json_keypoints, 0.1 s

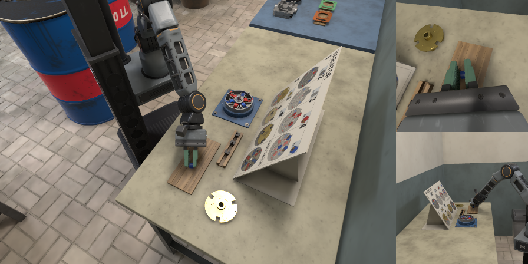R -92 -586 42, -47 -68 -56, -82 57 0, 14. Base. Camera -248 -947 706, 28 54 -79, 85 -53 -5
{"arm": {"points": [-35.2, -504.6, 109.1, -78.1, -595.8, 41.7, -105.8, -576.4, 41.6]}, "base": [0.0, 0.0, 0.000]}

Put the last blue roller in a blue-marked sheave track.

{"arm": {"points": [-35.1, -504.6, 108.9, -83.6, -591.8, 41.6, -100.0, -580.4, 41.5]}, "base": [0.1, 0.0, 0.000]}
